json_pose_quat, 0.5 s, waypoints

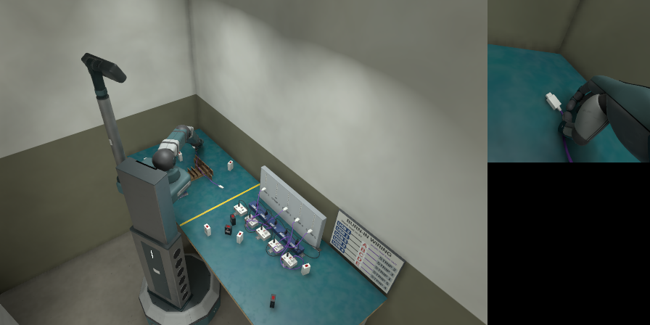R 728 308 -2, 7 25 -96, 99 11 10, 0, tips 17 36 106, 19 57 107, 6 44 70. Base. Camera -910 -988 1617, 67 37 -65, 49 -87 1
{"arm": {"position": [0.728, 0.308, -0.002], "rotation": [0.058, -0.655, -0.744, -0.120], "gripper": 0.000, "thumb": [0.017, 0.036, 0.106], "index": [0.019, 0.057, 0.107], "middle": [0.006, 0.044, 0.070]}, "base": [0.000, 0.000, 0.000]}

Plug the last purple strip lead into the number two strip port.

{"arm": {"position": [0.728, 0.307, -0.003], "rotation": [0.059, -0.654, -0.744, -0.119], "gripper": 0.024, "thumb": [0.017, 0.018, 0.106], "index": [0.017, 0.070, 0.108], "middle": [0.006, 0.044, 0.074]}}
